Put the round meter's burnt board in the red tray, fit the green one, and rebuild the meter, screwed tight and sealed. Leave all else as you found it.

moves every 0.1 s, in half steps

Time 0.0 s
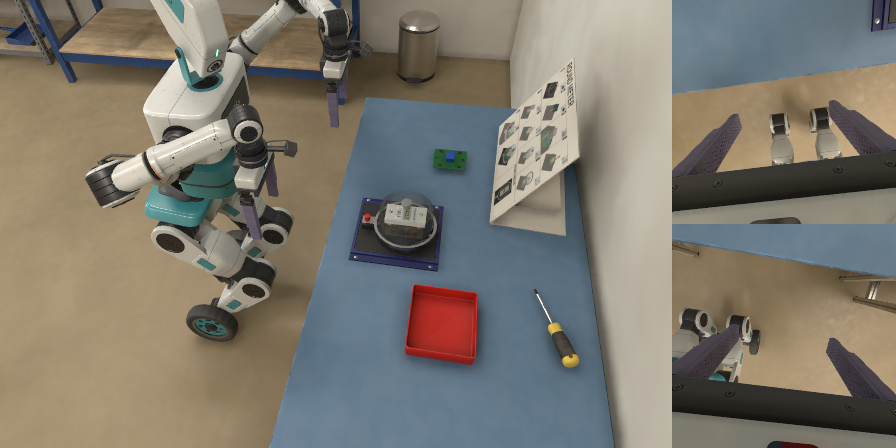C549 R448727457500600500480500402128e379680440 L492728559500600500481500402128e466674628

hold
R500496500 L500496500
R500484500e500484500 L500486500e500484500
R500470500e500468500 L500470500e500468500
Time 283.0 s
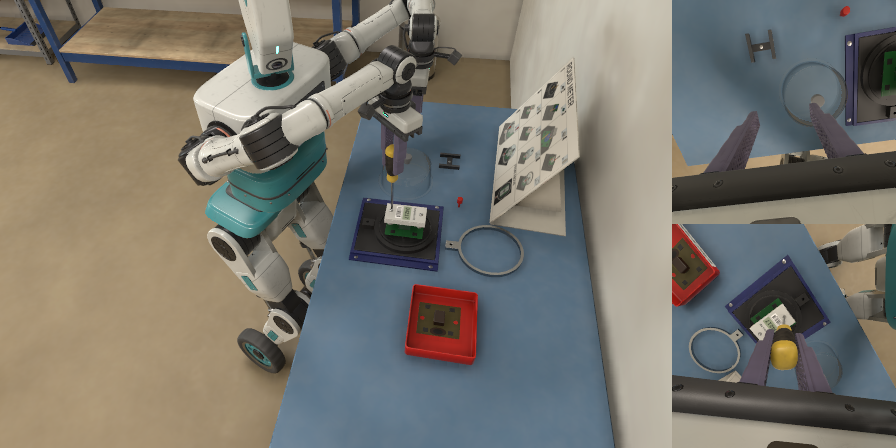C549 R524707474500600500435500576029e465648428 L545722538500600500480500402073e548673611

R502500500500388500500
R502500498500388500500
R502500500498388500500e514522496
R500500500498388500500
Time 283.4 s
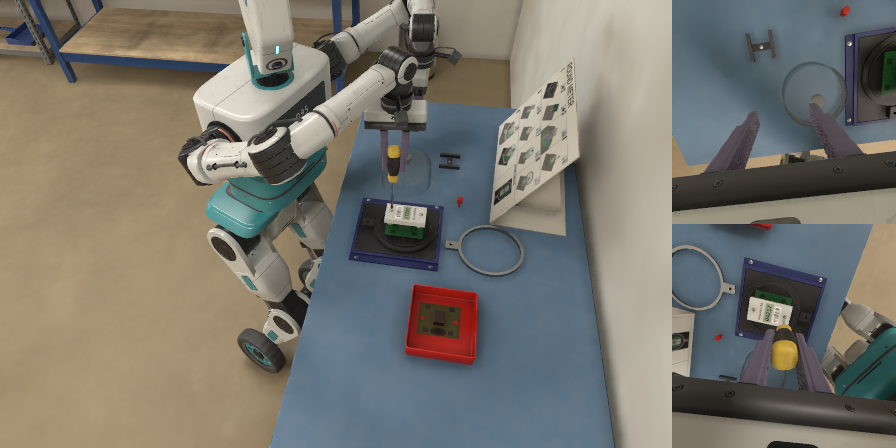C549 R525707474500600500400500501029e468654426 L545722538500600500480500402073e548673611

R500500502498388500500
R502500500500388500500
R502500502500388502500e504506502
R500502502500396502500e500496504
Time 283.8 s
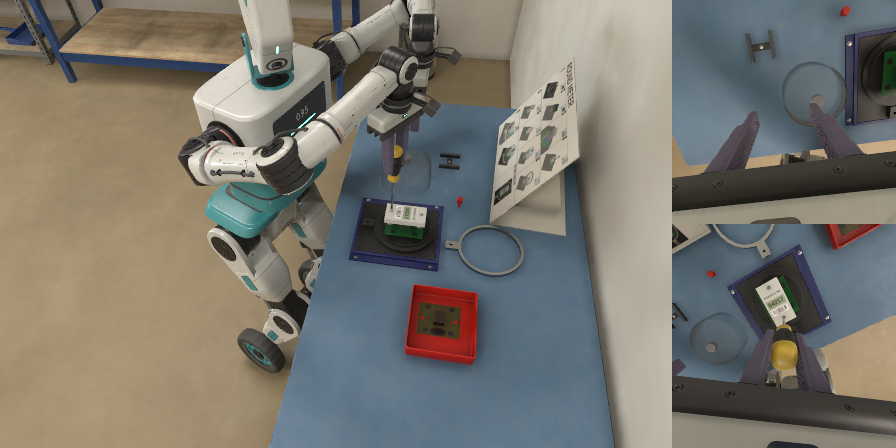C549 R525708474500600500434500425029e470658425 L545723538500600500480500402073e548673611

R500508502498434500500
R500514500498484498500
R500510500500546500500
R500506498502592500500
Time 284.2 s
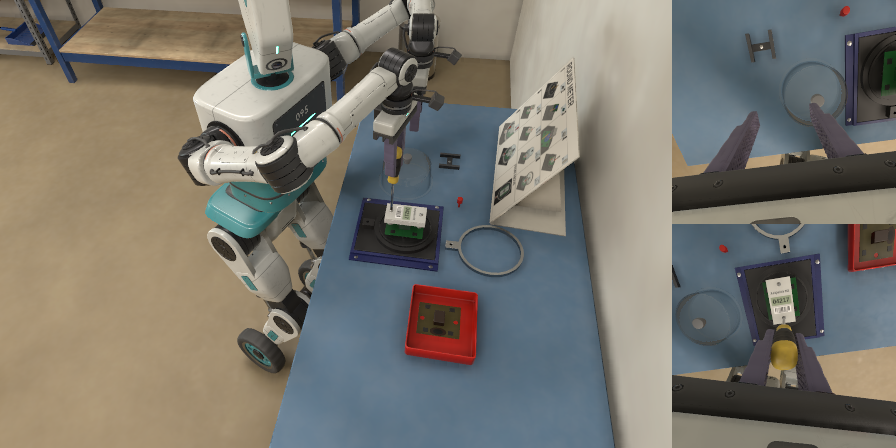C549 R525709474500600500445500417029e470658425 L545722538500600500480500402073e548673611

R500506498500612500500e486476504
R498506500500616500500
R498506500500616500500
R498506500500616500500e484472508
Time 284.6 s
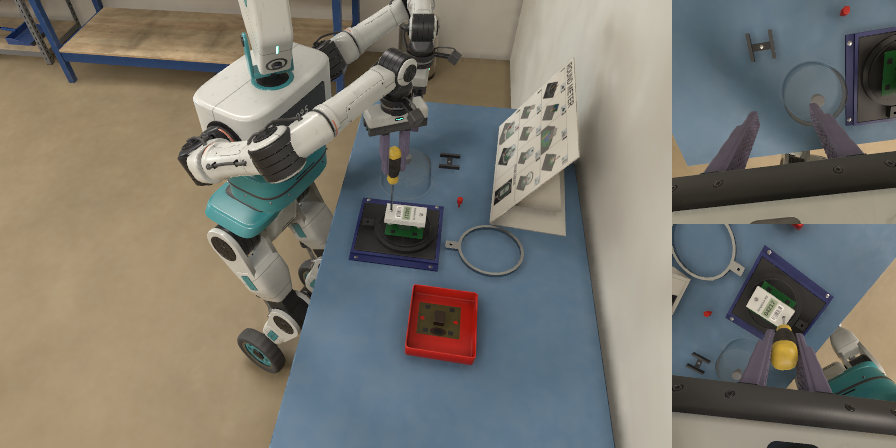C549 R525709474500600499401500486029e467653427 L545722538500600500480500402073e548673611

R500506500502618500500
R500506500500616500500
R500506502500616500500e484470514
R500506502500616500500
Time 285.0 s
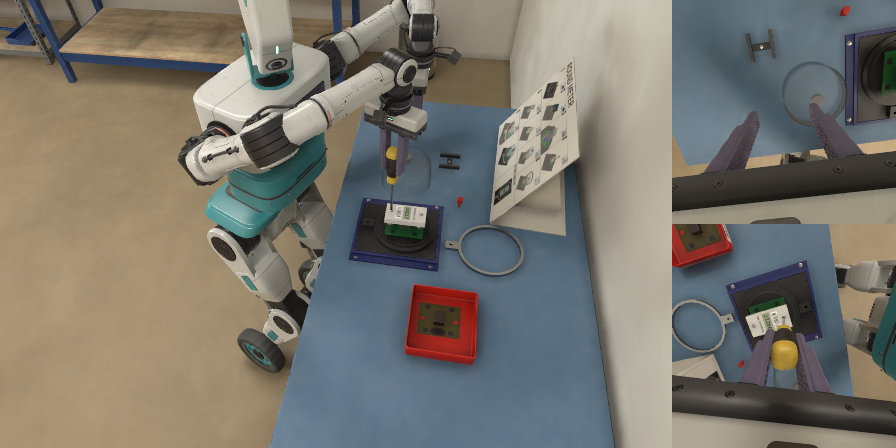C549 R524709474500600500426500567029e464646429 L545722538500600500480500402073e548673611

R500506502500616498500
R500506502500616498500
R500506502500618500500
R502504502500618500500
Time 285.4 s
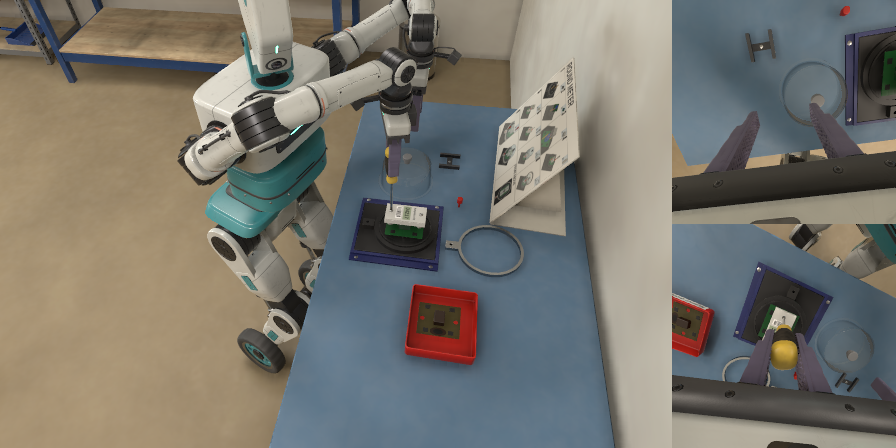C549 R524709474500600500505500600029e461640433 L545722538500600500480500402073e548673611

R502504502500616500500
R500504502500616500500
R500504502500616498500
R502504502500616500500e484470540
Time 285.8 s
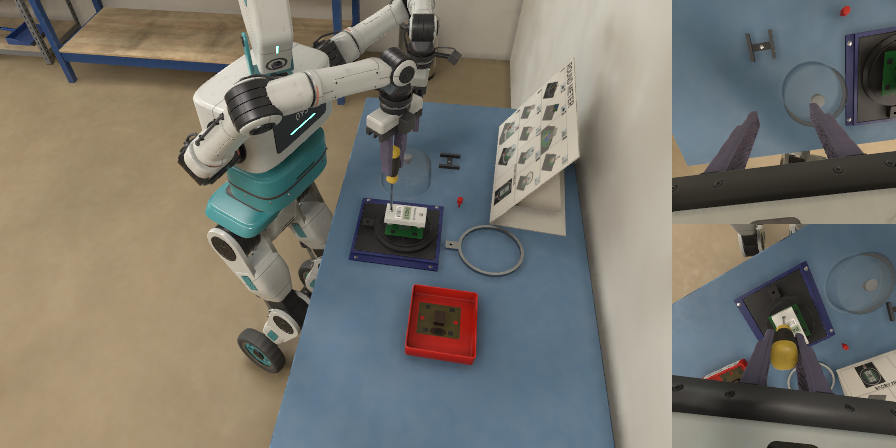C549 R524709475500600500580500560029e458635439 L545722538500600500480500402073e548673611

R502504502500616500500
R502504502500616500500
R502504500500616500500e492482534
R502504500500608500500e498494516
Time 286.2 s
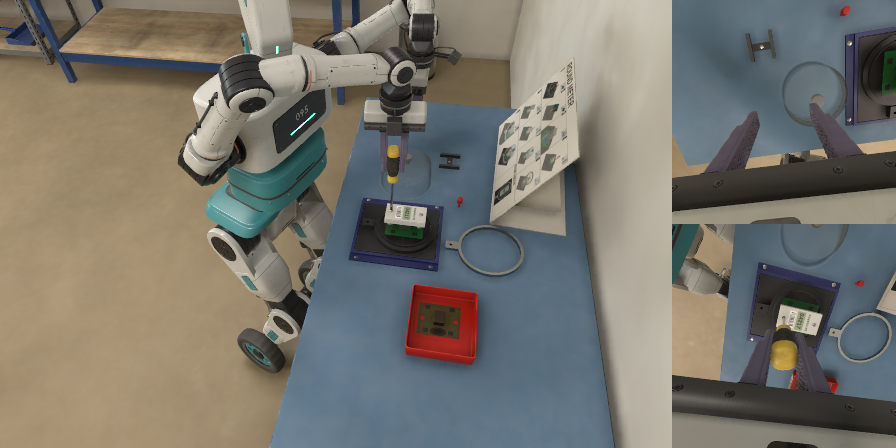C549 R525709475500600500597500477029e455629448 L545722538500600500480500402073e548673611

R502504500500568500500
hold
R500504500500504500500
hold
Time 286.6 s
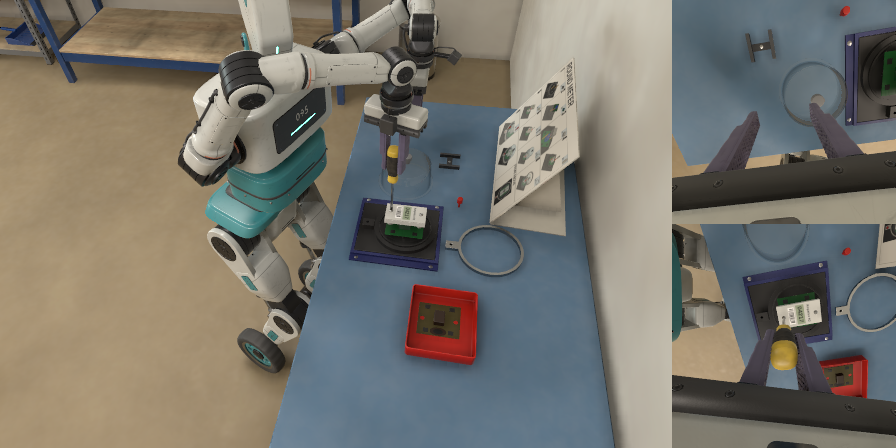C549 R525709475500600500586500450029e455629449 L545722538500600500480500402073e548673611

hold
R500498498500492500500
R500492500500478500500
R500490500500442500500
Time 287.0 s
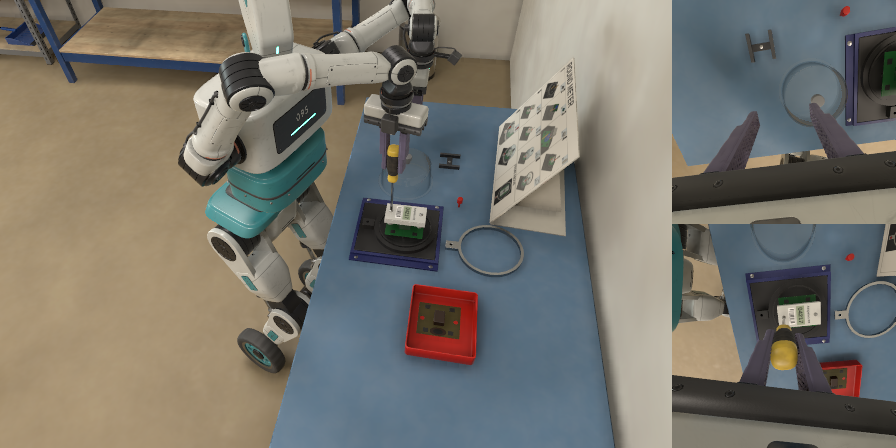C549 R525708475500600500593500462029e455629448 L545722538500600500480500402073e548673611

R498494500500406500500
R498498498500392500500
R500500500500390500500
R500500500500388500500
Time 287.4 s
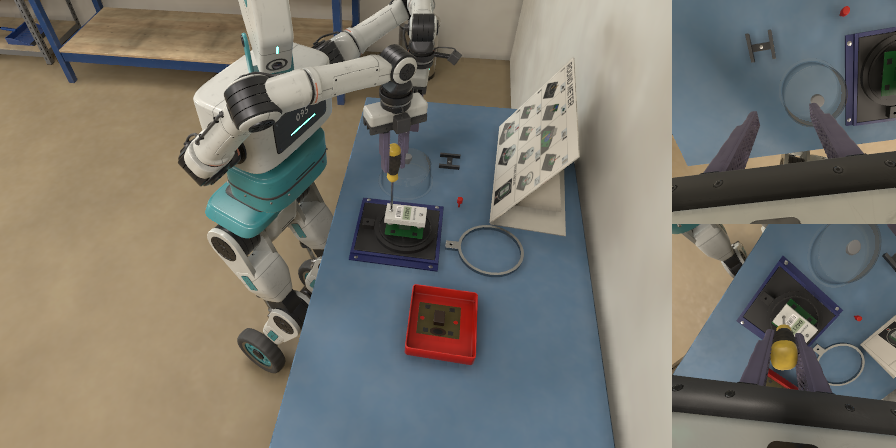C549 R525708475500600500591500542029e458635439 L545722538500600500480500402073e548673611

R498500498500388500500
R498500498500388500500e512524474
R500500498500388500500
R500500500500388500500
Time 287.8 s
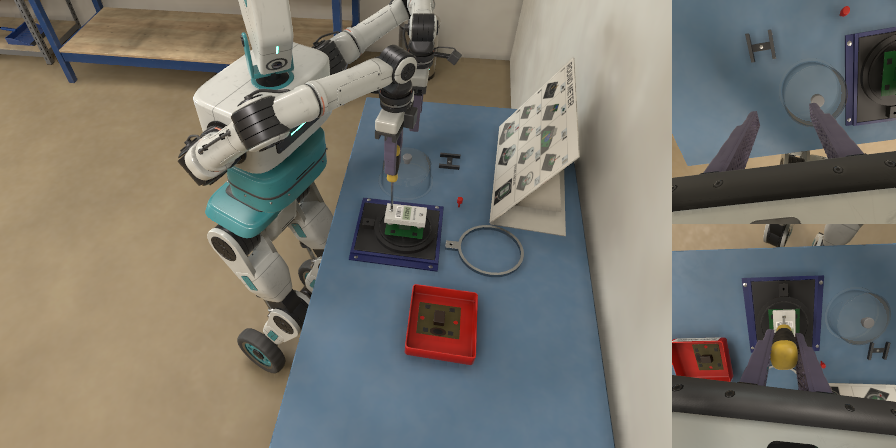C549 R524708474500600500527500596029e461641433 L545722538500600500480500402073e548673611

R500500498500388500500
R500500498500388500500
R500500500500388500500e512526484
R500500500500388500500
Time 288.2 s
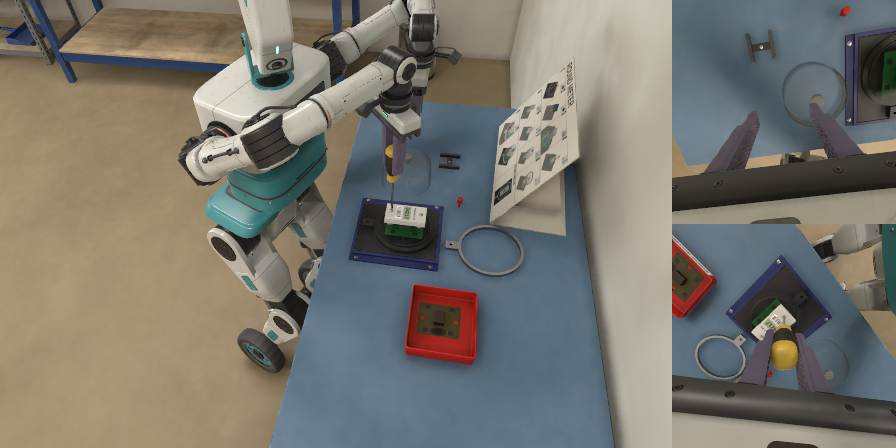C549 R524708474500600500444500583029e465648429 L545722538500600500480500402073e548673611

R500500500500388500500
R502500498500388500500
R502500498500388500500e512522494
R502500500500388500500
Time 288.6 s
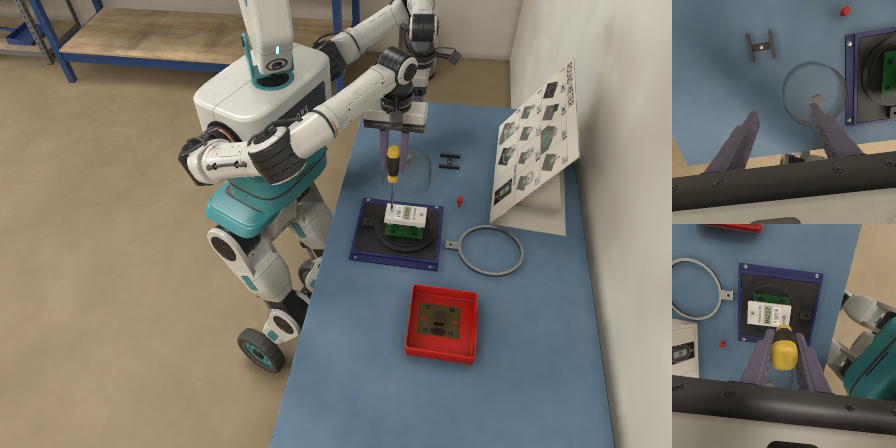C549 R525708474500600500401500512029e468654426 L545723538500600500480500402073e548673611

R502500502498388500500
R502500500498386500500
R502500500500386500500e506508498
R500500502500388500500e502498502
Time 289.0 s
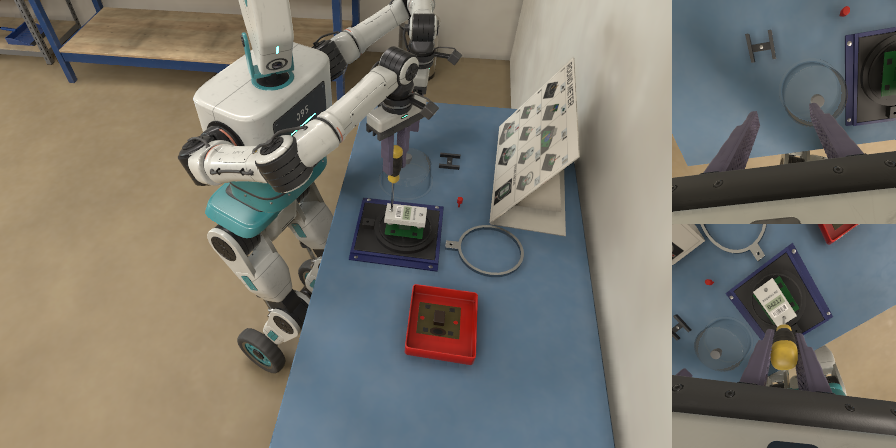C549 R525708474500600500427500432029e470658425 L545722538500600500480500402073e548673611

R500500502498396500500
R500508502498436500500
R500514500500486500500
R500510498500544500500
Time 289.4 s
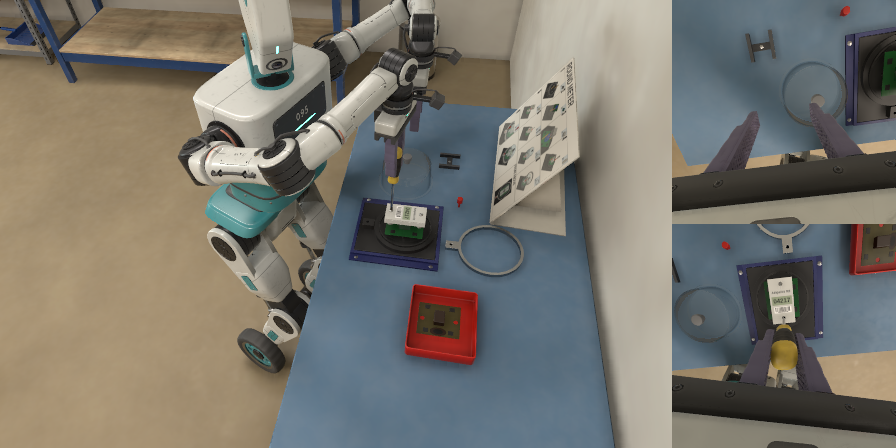C549 R525709474500600500452500412029e471660425 L545722538500600500480500402073e548673611

R500506498500592500500e488480502
R500506498500612500500
R498506498500616500500
R498506500500616500500e484474504
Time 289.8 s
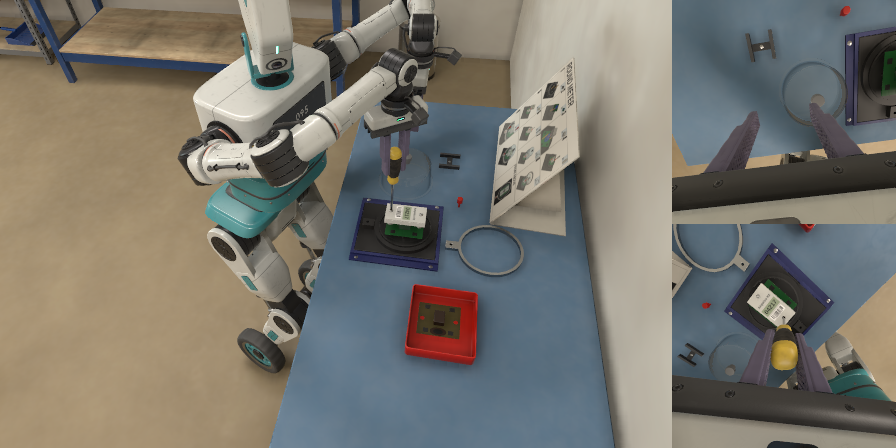C549 R525709474500600500403500476029e469655426 L545722538500600500480500402073e548673611

R498506500500616500500
R498506500500616500500
R500506500500616500500e484472510
R500506500500618500500
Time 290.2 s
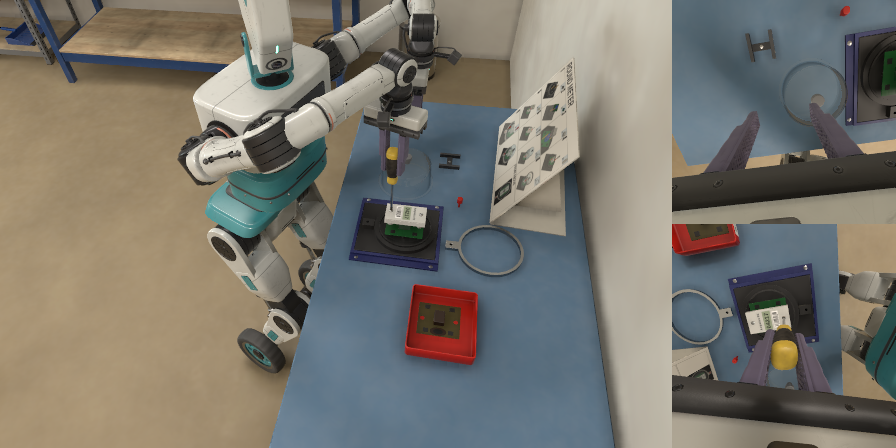C549 R524709474499600500419500559029e466649428 L545722538500600500480500402073e548673611

R500506502500618500500
R500506502500616498500
R500506502500616498500
R500506502500616500500
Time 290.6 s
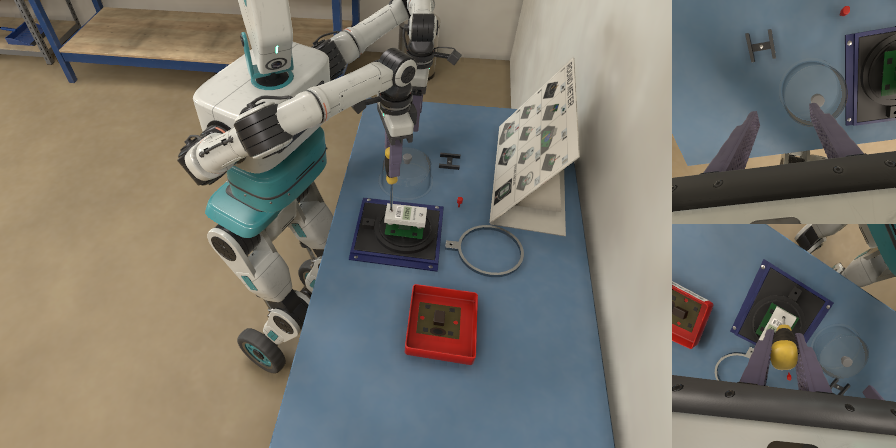C549 R524709474500600500494500600029e463643431 L545722538500600500480500402073e548673611

R502504502500616500500
R502504502500616500500
R502504502500616500500
R502504502498616500500e482468534
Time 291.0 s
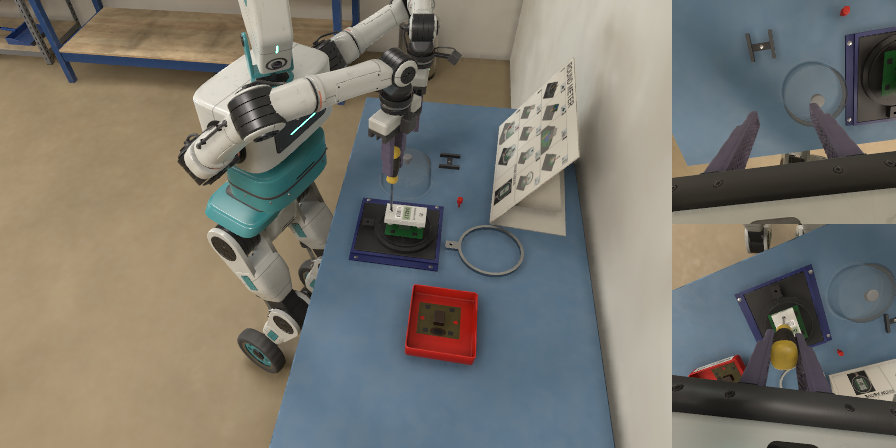C549 R524709475499600500572500569029e460638436 L545722538500600500480500402073e548673611

R502504502498616500500
R502504502498616500500
R502504500500616500500
R502504500500616500500e484472546
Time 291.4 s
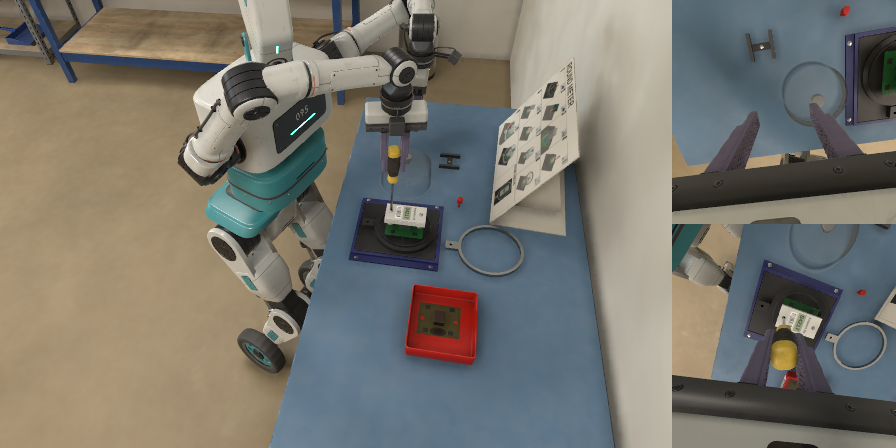C549 R525709475500600501599500488029e457632444 L545722538500600500480500402073e548673611

R502504500500608500500
R500504500498568500500
hold
R500504500500504500500
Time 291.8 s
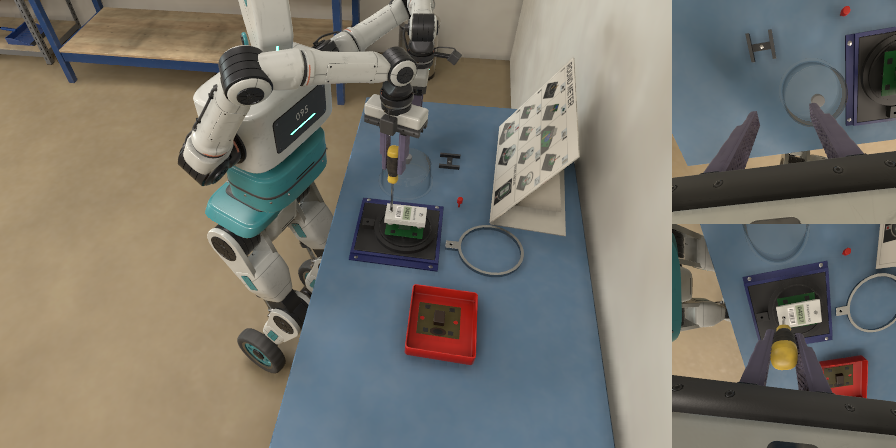C549 R525709475500600500587500450029e455628451 L545722538500600500480500402073e548673611

hold
hold
R500498500500492500500
R500492500500478500500
R500490500500442500500
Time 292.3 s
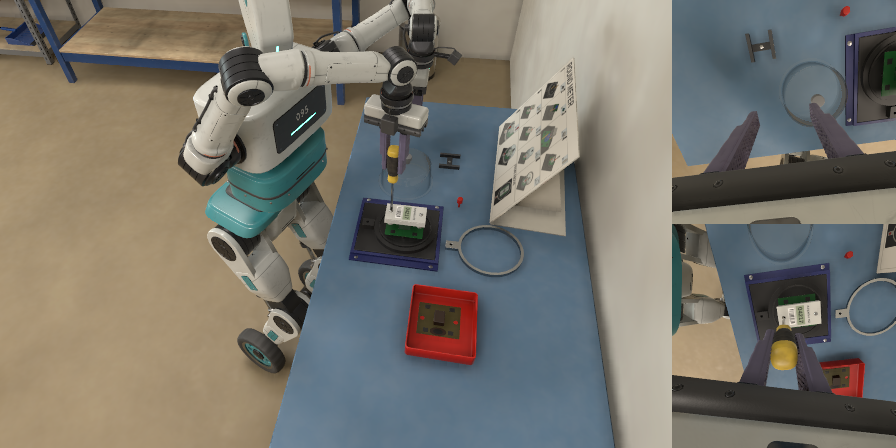C549 R525708475500600500590500457029e455628450 L545723538500600500480500402073e548673611

R498494500500406500500
R498498500500392500500
R498500498500390500500
R498500498500388500500e512526466
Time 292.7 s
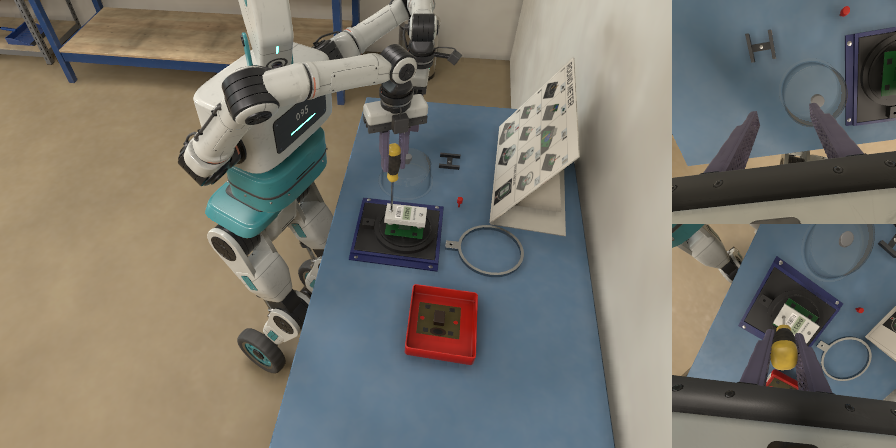C549 R525708475500600500595500532029e458633441 L545722538500600500480500402073e548673611

R498500500500388500500
R498500500500388500500
R500500498500388500500
R500500498500388500500e514526474
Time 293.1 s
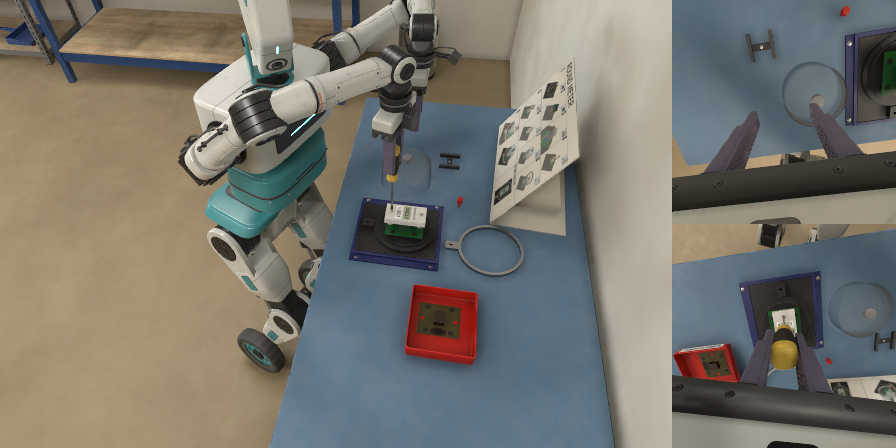C549 R524708474500600500537500593029e461640434 L545722538500600500480500402073e548673611

R500500500500388500500
R500500498500388500500
R500500498500388500500
R500500498500388500500e512526486
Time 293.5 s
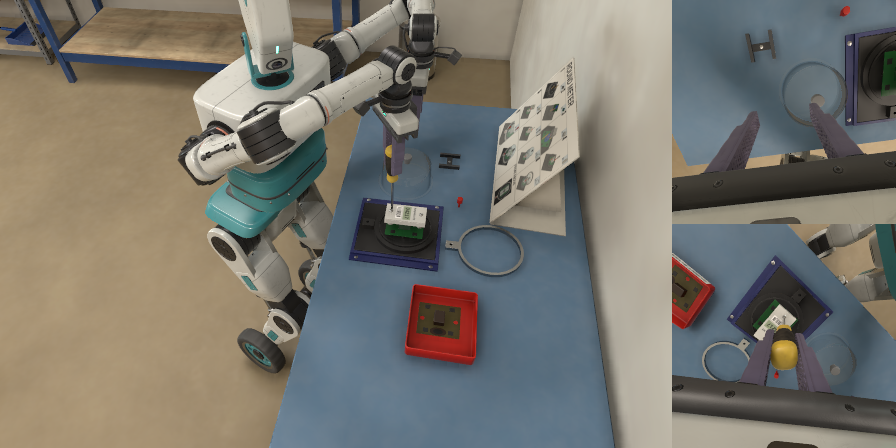C549 R524708474500600500454500589029e464646429 L545722538500600500480500402073e548673611

R502500500500388500500
R502500500500388500500
R502500500500388500500
R502500500500388500500e514522494
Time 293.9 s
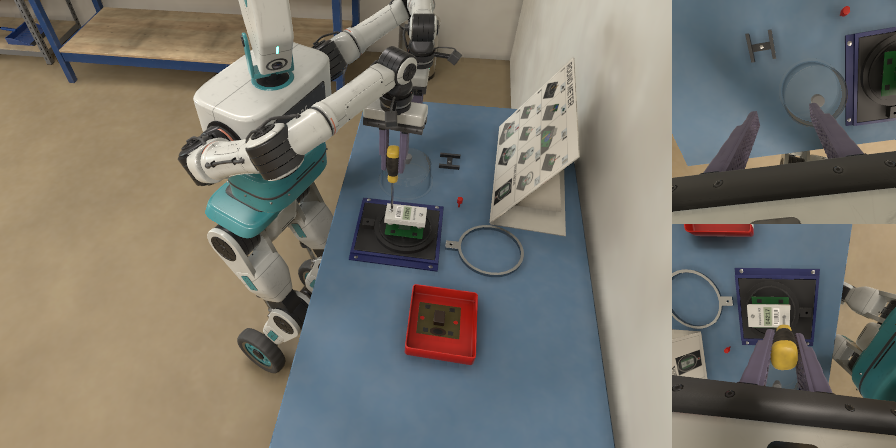C549 R525708474500600500403500523029e467653426 L545722538500600500480500402073e548673611

R502500500498388500500
R502500500498388500500
R500500500500386500500
R500500502500386500500e508512500
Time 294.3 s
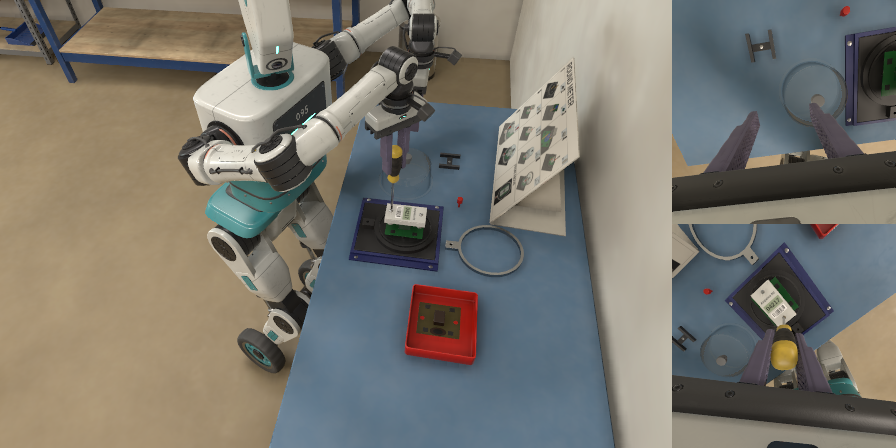C549 R525708474500600500420500441029e470658425 L545722538500600500480500402073e548673611

R502502502498396500500e500496504
R500506502498436500500
R500512500500486500500
R500510498500546500500
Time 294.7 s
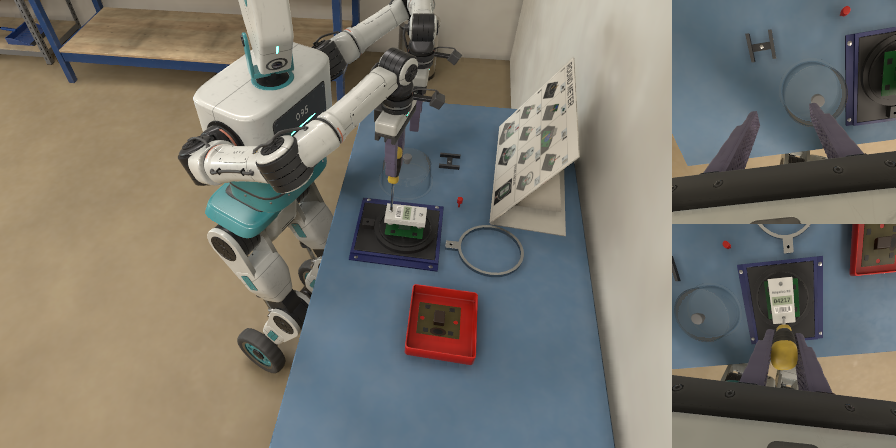C549 R525709474500600500456500410029e470659425 L545722538500600500480500402073e548673611

R500506500500592500500
R498506500500610500500e486474504
R498506500500616500500
R498506500502616500500
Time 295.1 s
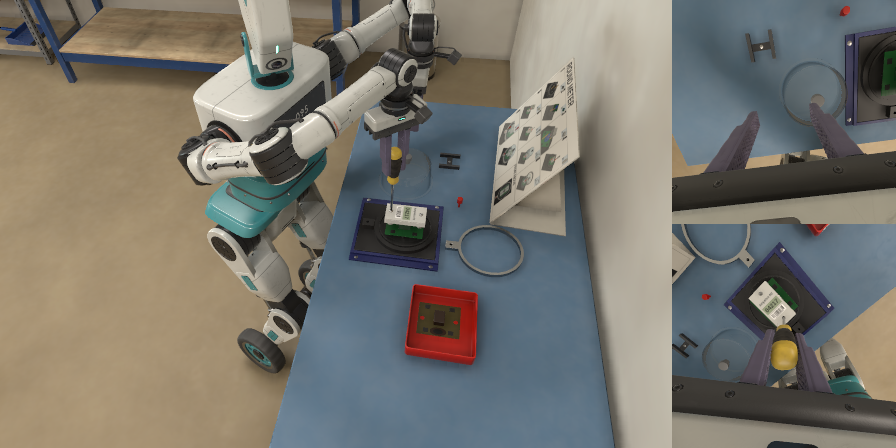C549 R525709474500600499406500466029e468653426 L545722538500600500480500402073e548673611

R498506500502616500500e484474508
R498506500502616500500
R498506502500616500500
R500506502500616500500
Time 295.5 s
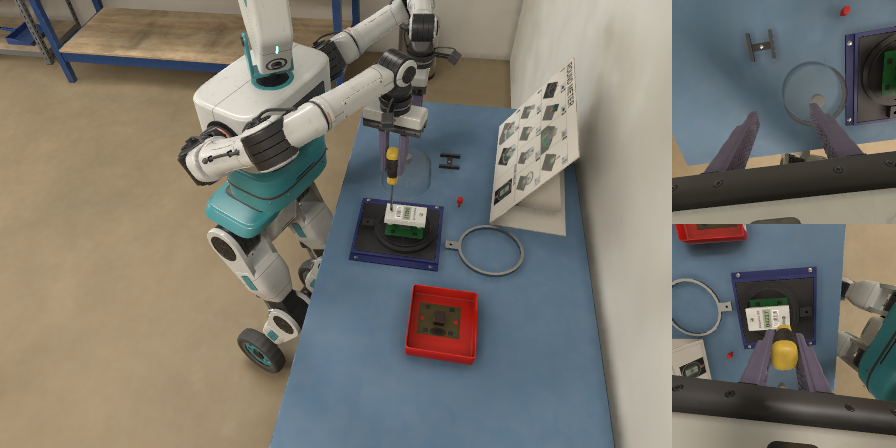C549 R524709474500600500413500550029e465648429 L545722538500600500480500402073e548673611

R500506502500616500500
R500506502500616500500
R500506502500616500500
R500506502500616498500
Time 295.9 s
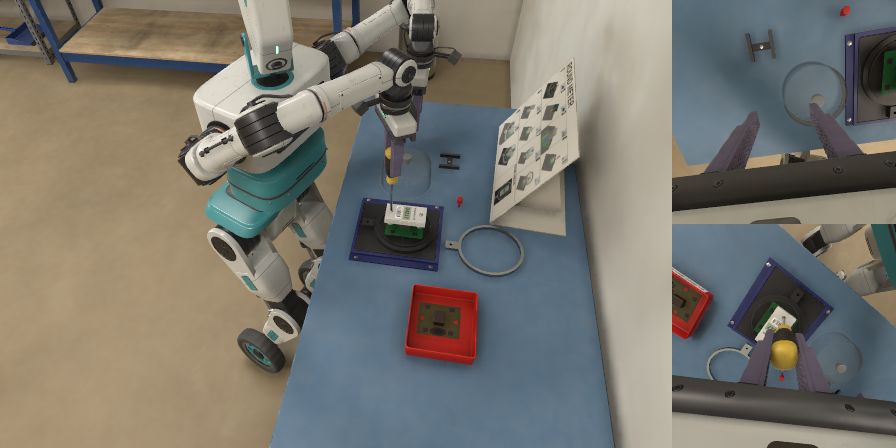C549 R524709474499600500483500599029e462642432 L545722538500600500480500402073e548673611

R500506502500616498500e482468524
R502506502500618500500
R502506502500618500500
R502506502500616500500e484470536
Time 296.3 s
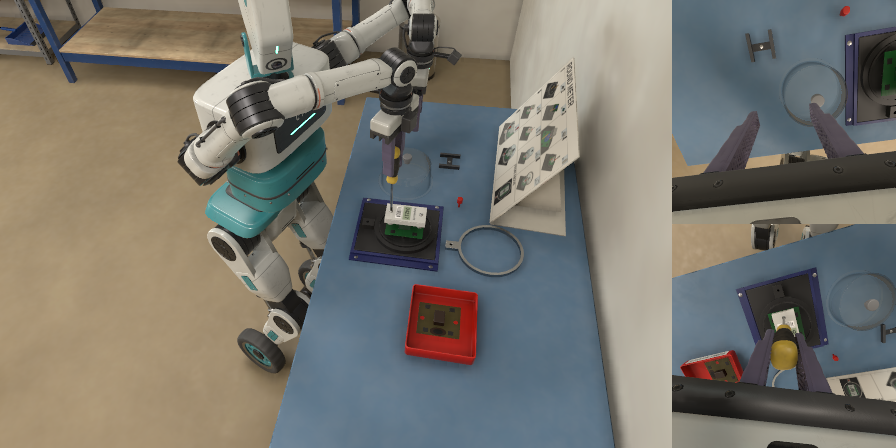C549 R524709475500600500565500576029e459636438 L545722538500600500480500402073e548673611

R502506502500616500500
R502506502500616500500
R502506502500616500500
R502504500500616500500e492484530
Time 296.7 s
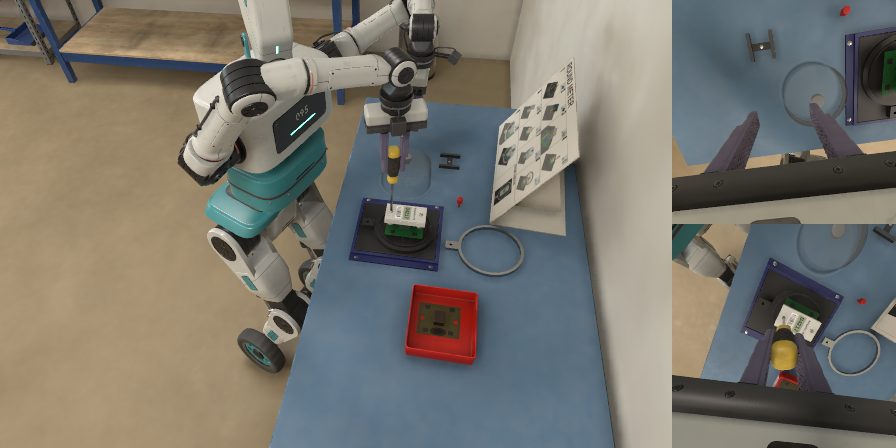C549 R525709475500600500600500499029e456630446 L545722538500600500480500402073e548673611

R502504500500608500500e496492516
R502504500500568500500
hold
R500504500500506500500
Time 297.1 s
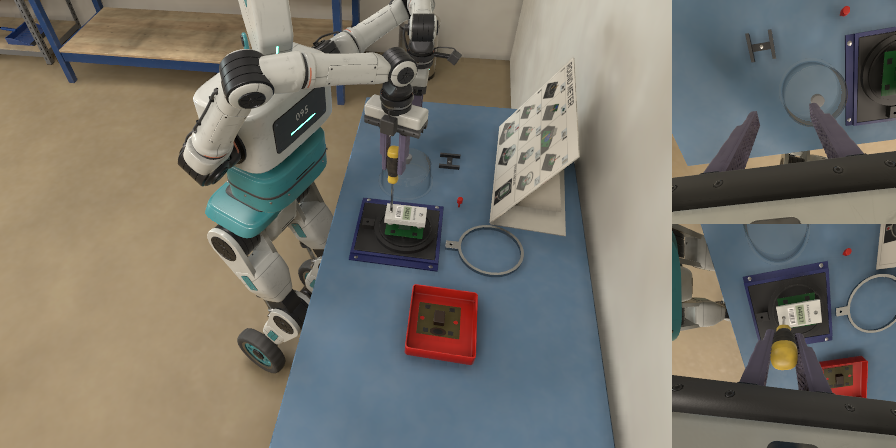C549 R525709475500600500587500450029e455629449 L545722538500600500480500402073e548673611

hold
hold
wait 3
R500504500500498500500
R500498500500492500500
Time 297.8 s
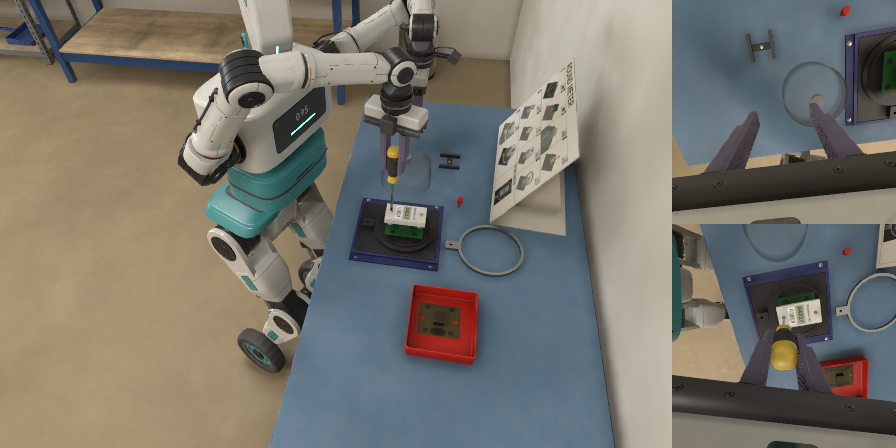C549 R525709475500600500587500450029e455629449 L545722538500600500480500402073e548673611

R500492500500480500500
R500490500500442500500
R498494500500406500500
R498498500500392500500
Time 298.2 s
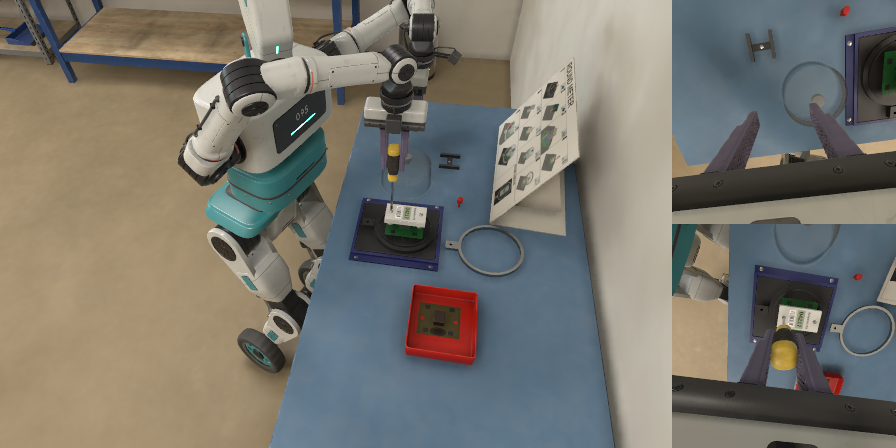C549 R525708475500600500600500490029e457631444 L545722538500600500480500402073e548673611

R498500500500390500500
R498500498500388500500
R498500498500388500500
R498500500500388500500e512526474
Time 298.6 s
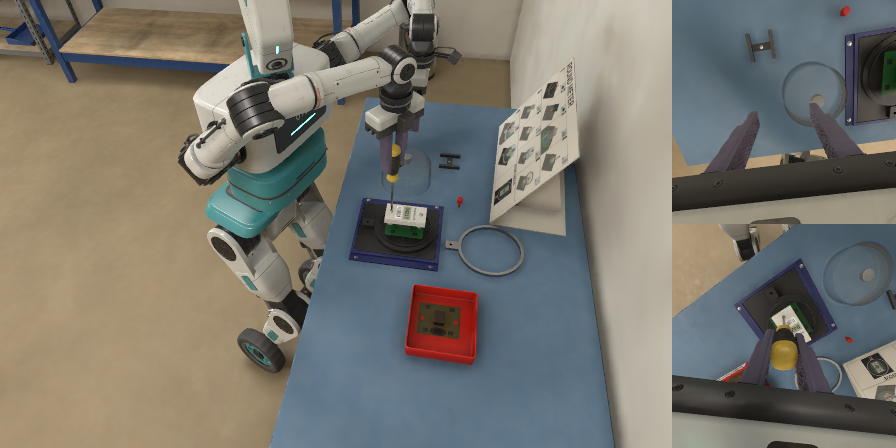C549 R524708475500600500572500569029e460638436 L545722538500600500480500402073e548673611

R500500498500388500500
R500500498500388500500
R500500498500388500500
R500500498500388500500e512526480
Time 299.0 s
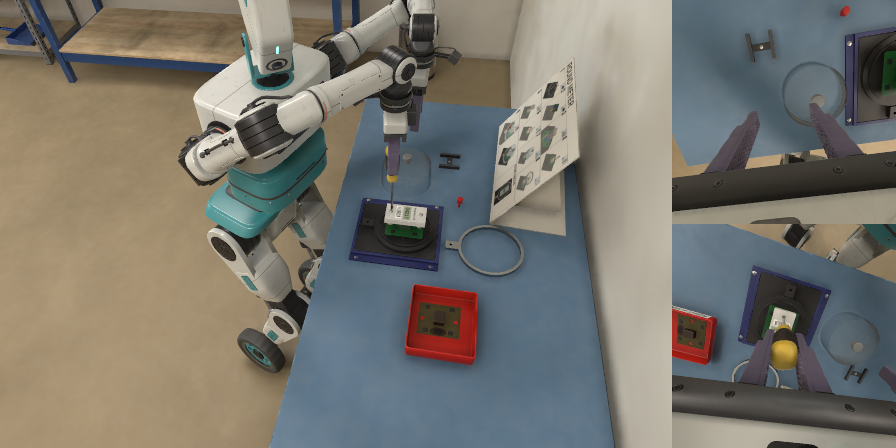C549 R524708474500600500495500600029e463644431 L545722538500600500480500402073e548673611

R500500498500388500500
R500500498500388500500
R502502498500388500500
R502500500500388500500e512524492
